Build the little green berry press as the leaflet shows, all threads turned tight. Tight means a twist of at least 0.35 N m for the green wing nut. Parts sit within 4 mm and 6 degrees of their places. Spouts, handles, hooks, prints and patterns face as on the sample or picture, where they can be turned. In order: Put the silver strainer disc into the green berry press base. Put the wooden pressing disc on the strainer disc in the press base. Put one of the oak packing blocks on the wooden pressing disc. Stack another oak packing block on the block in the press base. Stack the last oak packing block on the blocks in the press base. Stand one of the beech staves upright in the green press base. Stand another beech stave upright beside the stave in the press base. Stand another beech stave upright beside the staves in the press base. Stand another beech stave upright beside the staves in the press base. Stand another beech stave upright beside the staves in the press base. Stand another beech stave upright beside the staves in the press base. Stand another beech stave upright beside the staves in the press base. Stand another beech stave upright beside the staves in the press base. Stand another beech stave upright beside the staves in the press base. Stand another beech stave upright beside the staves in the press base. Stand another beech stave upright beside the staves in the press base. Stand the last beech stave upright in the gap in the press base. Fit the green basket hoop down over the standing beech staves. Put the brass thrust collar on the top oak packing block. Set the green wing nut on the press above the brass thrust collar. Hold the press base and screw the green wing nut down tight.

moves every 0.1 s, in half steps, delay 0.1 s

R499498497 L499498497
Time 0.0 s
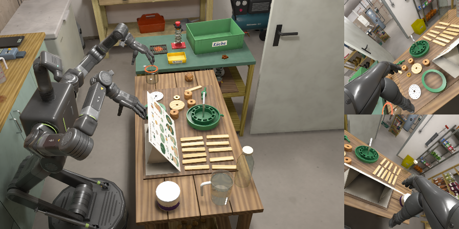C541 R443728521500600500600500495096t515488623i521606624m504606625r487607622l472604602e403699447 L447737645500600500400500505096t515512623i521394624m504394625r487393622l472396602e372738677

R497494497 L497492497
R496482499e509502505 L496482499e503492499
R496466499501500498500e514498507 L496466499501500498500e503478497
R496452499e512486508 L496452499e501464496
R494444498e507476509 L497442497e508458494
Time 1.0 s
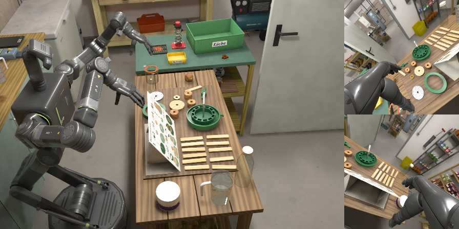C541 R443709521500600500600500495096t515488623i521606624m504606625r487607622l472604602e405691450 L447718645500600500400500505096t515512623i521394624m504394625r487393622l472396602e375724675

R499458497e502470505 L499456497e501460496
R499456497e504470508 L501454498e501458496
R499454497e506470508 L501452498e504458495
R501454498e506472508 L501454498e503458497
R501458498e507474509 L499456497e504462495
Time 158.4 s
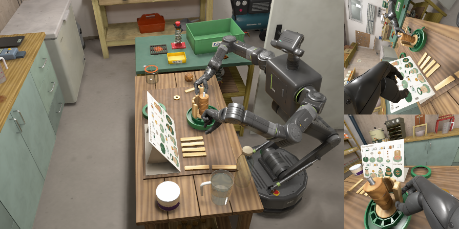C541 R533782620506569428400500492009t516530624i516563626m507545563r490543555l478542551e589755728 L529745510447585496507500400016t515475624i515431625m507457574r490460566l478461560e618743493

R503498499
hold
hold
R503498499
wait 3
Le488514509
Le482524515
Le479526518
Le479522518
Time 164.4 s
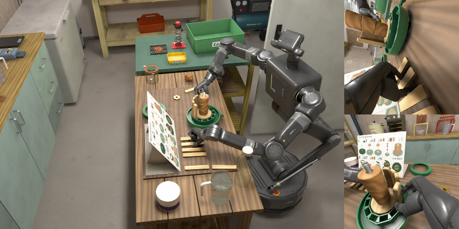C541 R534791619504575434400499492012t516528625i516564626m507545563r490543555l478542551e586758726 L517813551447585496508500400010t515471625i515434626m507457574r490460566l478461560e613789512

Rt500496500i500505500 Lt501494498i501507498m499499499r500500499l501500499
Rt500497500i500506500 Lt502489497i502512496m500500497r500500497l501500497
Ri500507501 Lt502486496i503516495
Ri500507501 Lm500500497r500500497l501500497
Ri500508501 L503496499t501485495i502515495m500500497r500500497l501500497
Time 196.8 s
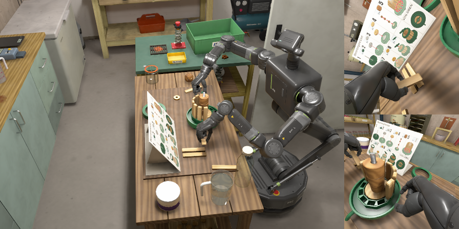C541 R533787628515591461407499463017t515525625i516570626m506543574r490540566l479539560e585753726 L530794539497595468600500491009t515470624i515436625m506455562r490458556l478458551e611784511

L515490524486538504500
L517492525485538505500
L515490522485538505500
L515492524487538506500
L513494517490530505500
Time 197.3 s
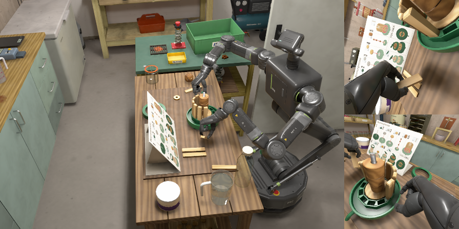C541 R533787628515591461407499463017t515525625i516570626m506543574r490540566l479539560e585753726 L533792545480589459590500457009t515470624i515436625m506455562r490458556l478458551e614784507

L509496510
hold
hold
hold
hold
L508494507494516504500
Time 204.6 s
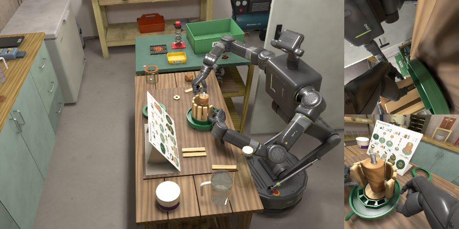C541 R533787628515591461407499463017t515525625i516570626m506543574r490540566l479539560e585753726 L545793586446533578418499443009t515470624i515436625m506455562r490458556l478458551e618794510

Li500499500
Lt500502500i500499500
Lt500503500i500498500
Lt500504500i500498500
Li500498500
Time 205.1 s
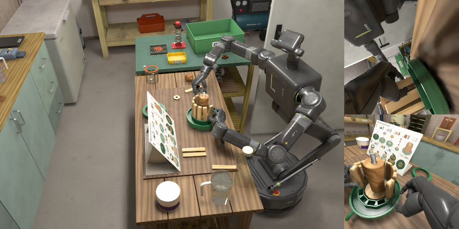C541 R533787628515591461407499463017t515525625i516570626m506543574r490540566l479539560e585753726 L545793586446533578418499443012t515471624i515433625m506455562r490458556l478458551e618794510

Lt500505501i500499500
L503496497i500501500
L505496493t500506501i500501500
L512492483
L520486473
L527480465498496499500m500500501r500500501e524492468
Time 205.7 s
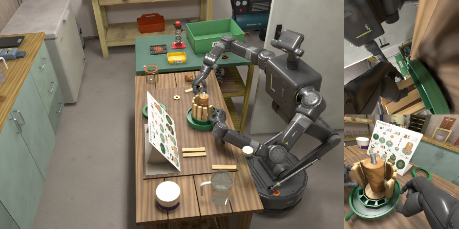C541 R533787628515591461407499463017t515525625i516570626m506543574r490540566l479539560e585753725 L546792585446533578418499443015t516474624i515433625m506455562r490458556l478458551e619794510

L529478461497490497500t500499500i500499500m500501505r500500503l501502502e531490460
L528478463494484494500m500502507r500501504l501503503e537488456
L525482466491476490500i500499500m500501507r500502507l500502506
L523484472487468489500m500499504
L520486473488464487500m500499504r500500504l500500503
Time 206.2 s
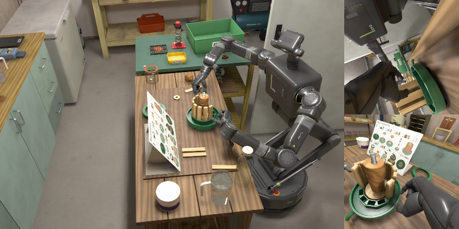C541 R533787628515591461407499463017t515525625i516570626m506543574r490540566l479539560e585753726 L552788575438540568426500433017t516475625i515431625m507456570r490460562l478461556e629791498

L519486475490464486500m500500502r500500502l501500502
L519486475490464486500m500500502r500500502l501500502
L519486475490466486500m500500502
L518486474491466484500
L517488476492464482500
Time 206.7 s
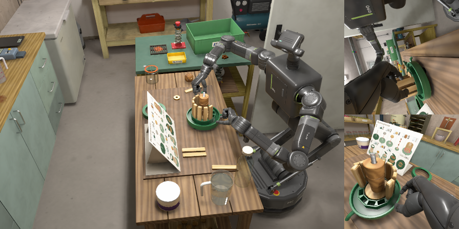C541 R533787628515591461407499463017t515525625i516570626m506543574r490540566l479539560e585753726 L556785569427552545448500415017t516475625i515431625m507456573r490460566l479461559e636786490

L517488476492464482500
L517486476493464483500
L516486474496464482500m500501501
L515488476498464482500
L514488478498466482500
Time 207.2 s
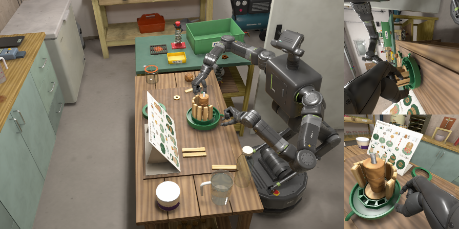C541 R533787628515591461407499463017t515525625i516570626m506543574r490540566l479539560e585753725 L559783562426565518476499403017t516475625i515431625m507456574r490460566l479461559e640779484

L511490481499472485500e504474489
L507492486500480489500
L505496491500490494500
L503496497499496497500
hold
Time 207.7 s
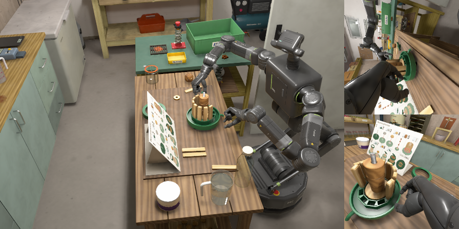C541 R533787628515591461407499463017t515525625i516570626m506543574r490540566l479539560e585753725 L561782557432574502497500400016t516475625i515431625m507457575r490460566l479461559e641773482

hold
hold
hold
B499497502
B496489506
B492476513
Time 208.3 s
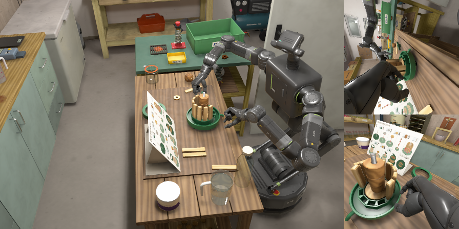C541 R533787628515591461407499463017t515525625i516570626m506543574r490540566l479539560e585753726 L561782557432574501498500400016t516475625i515431625m507457575r490460566l479461559e641773482

B487462519
L502496511 B484451525
B481443529
B480439532
B479437533
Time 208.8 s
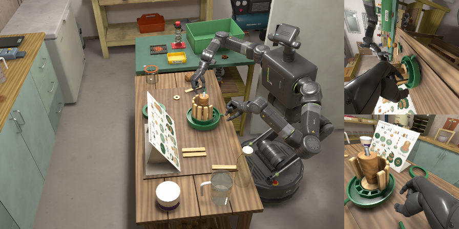C541 R532787641518591462410499456017t515525625i516570626m506543574r490540566l479539560e577753741 L566782573432574496506499400016t516475625i515431625m507457575r490460566l479461559e650773502

B480438532
B482442530
B484450527
B487460521
B490472515
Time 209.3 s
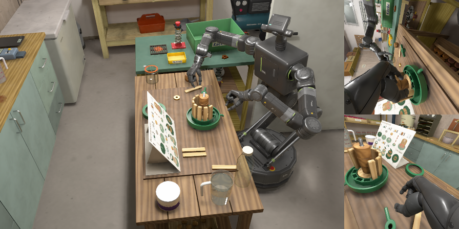C541 R528787658522591464415499447017t515525625i516570626m506543574r490540566l479539560e563753761 L570782594433574488516499401016t516475625i515431625m507457575r490460566l479461559e662773532

B495485508
hold
hold
hold
hold
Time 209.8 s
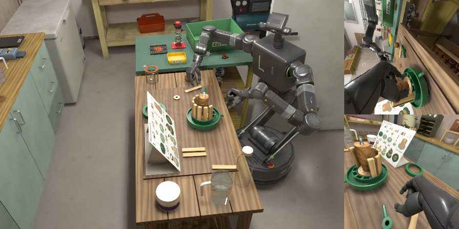C541 R528787659522591465417499445017t515525625i516570626m506543574r490540566l479539560e558753766 L571782596434574487519500402016t516475625i515431625m507457575r490460566l479461559e665773540

hold
hold
hold
hold
R502498501500498500500 L502500494500494500500
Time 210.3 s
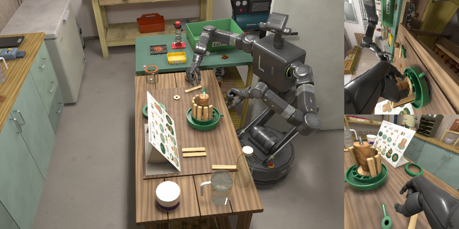C541 R528787660522591465417499445017t515525625i516570626m506543574r490540566l479539560e559753767 L570782597434574487518499402016t516475625i515431625m507457575r490460566l479461559e664773540

R501500503500494500500 L500500489501488498500
R500502506500490500500 L499502480501478496500
R499504508502484501500 L495504473502470494500
R500506511502480501500 L493508466502464494500
R500506511499476502500 L492508463502460494500
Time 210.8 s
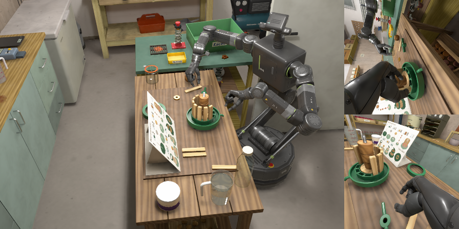C541 R528788662526591468423499436017t515525625i516570626m506543574r490540566l479539560e559753767 L569783591440576475537500407016t516475625i515431625m507457575r490460566l479461559e665773540

R500508513499472502500 L493508459504458495500
R498508512499472502500 L493508461504460495500
R500510513502472501500 L493508459505460493500
R500510513502472501500 L491508459505458493500
R498508512502470501500 L491506459504458495500
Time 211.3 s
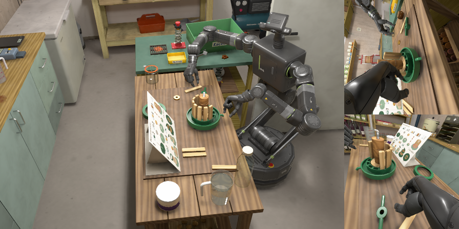C541 R527791665532591475440499420017t515525625i516570626m506543574r490540566l479539560e559755767 L567786580456580460567500426016t516475625i515431625m507457575r490460566l479461559e663773540

R498508512502470501500 L491508459506458496500
R500508513500472500500 L491508459506460496500
R500510513499472502500 L492508457506458496500
R500510513501472503500 L492508457505458498500
R500508511501472503500 L491508459505460498500
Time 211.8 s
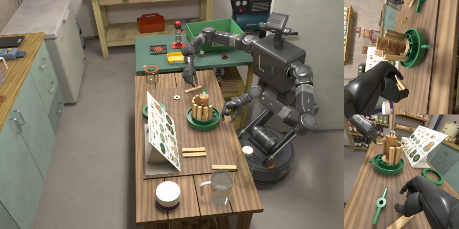C541 R527793668536592483459499409017t515525625i516570626m506543574r490540566l479539560e558756765 L566788570474584452588500452016t516475625i515431625m507457575r490460566l479461559e660774541

R500508513502472501500 L491508459507460498500
R500508513500472500500 L492508457507460498500
R500510511500472500500 L492508457507458498500
R500510513501472503500 L493508455507458498500
R500510511501472503500e489500483 L493506455506458500500
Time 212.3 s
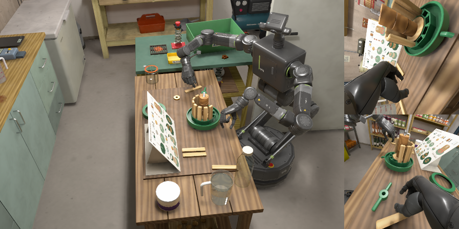C541 R526796671538592492482499402017t515525625i516570626m506543574r490540566l479539560e555758762 L564791560493587451599500485016t516475625i515431625m507457575r490460566l479461559e655776543

R502508513501472503500 L493506455506460500500
R502508513499472502500 L493508455506460500500
R500508513500472500500 L493508455506460500500
R500508513500472500500 L493508455506458502500
R500508511501472503500 L493508455508458503500
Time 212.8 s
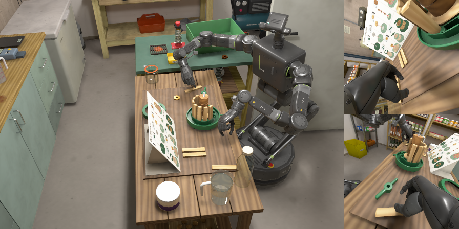C541 R526799675538593502507499400017t515525625i516570626m506543574r490540566l479539560e553759758 L562794548509590457598499520016t516475625i515431625m507457575r490460566l479461559e650776545

R502508511501472503500 L493508453507460505500e478496507
R502508511499472502500 L493508453505460504500e478494507
R502508511499472502500 L495508454505460504500
R500508513499472502500 L495508456507460505500
R500508511502476501500 L495506454507460505500
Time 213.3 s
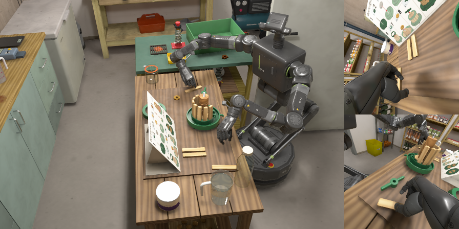C541 R526802678534593510531499405017t515525625i516570626m506543574r490540566l479539560e550761753 L560796537520593468585500553016t516475625i515431625m507457575r490460566l479461559e644776547

R501504509502482501500 L493508453504458506500
R502502505500486500500 L495508454504458506500
R503500503500490500500 L495508454504458506500
L495506454504460506500
R502498501 L495508456502460507500
